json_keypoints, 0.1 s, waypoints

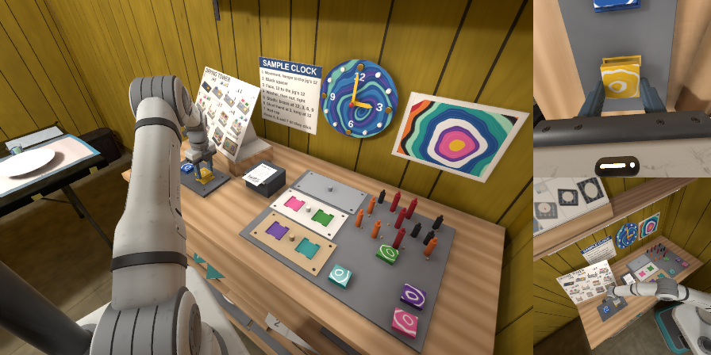R 389 593 53, -4 3 -100, 97 23 -3, 48. Camera 114 -206 660, 46 63 -63, 79 -61 -4
{"arm": {"points": [393.3, 590.0, 172.7, 355.7, 585.6, 53.9, 421.4, 601.1, 51.7]}}

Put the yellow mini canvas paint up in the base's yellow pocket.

{"arm": {"points": [393.3, 589.4, 168.4, 358.2, 586.3, 49.5, 419.1, 600.5, 47.6]}}
